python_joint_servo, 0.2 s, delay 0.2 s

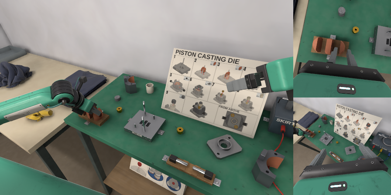R joints 55 67 -10 133 -91 89 25, 474 -296 390, 65 39 -66, 52 -85 1, 110. L joints 50 59 -57 119 -129 75 42, 587 282 71, 49 -10 -87, -21 -98 -1, 31. Torso joints 639. Base. Camera 89 -202 622, 73 32 -61, 34 -94 -9
right.servo_j([0.960, 1.167, -0.183, 2.322, -1.580, 1.555, 0.433])
right.gripper.move(0.110)
left.servo_j([0.867, 1.029, -0.989, 2.075, -2.243, 1.305, 0.738])
left.gripper.move(0.031)
torso.move(0.639)
base.move(0.000, 0.000, 0.000)

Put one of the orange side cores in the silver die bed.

right.servo_j([0.960, 1.168, -0.182, 2.322, -1.579, 1.555, 0.434])
left.servo_j([0.846, 0.994, -1.005, 2.020, -2.282, 1.269, 0.724])
